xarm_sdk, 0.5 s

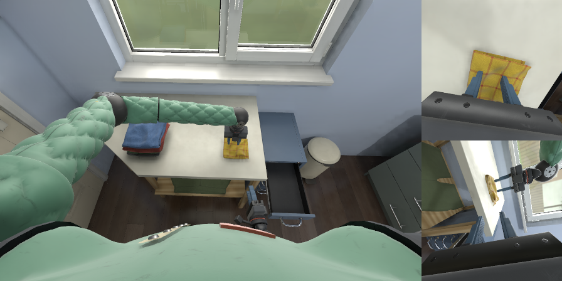R 373 -180 826, 97 7 -22, 22 -6 97, 35. L 640 -125 813, 0 0 -100, -6 -100 0, 40. Base. Head 0 57. Camera 127 -3 1638, 54 0 -84, 0 -100 0
right.set_servo_cartesian([372.6, -179.7, 826.1, 102.7, -4.3, 93.1])
right.set_gripper_position(269)
left.set_servo_cartesian([639.8, -124.5, 812.6, -180.0, -0.1, -3.7])
left.set_gripper_position(309)
base.move(0.0, 0.0, 0.0)
head.move(-0.1, 57.3)

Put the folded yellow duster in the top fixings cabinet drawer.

right.set_servo_cartesian([378.1, -110.5, 788.6, 100.4, -0.5, 88.1])
left.set_servo_cartesian([639.7, -124.7, 806.5, -180.0, -0.2, -3.7])
base.move(-0.1, 0.0, 0.0)
head.move(0.0, 57.3)
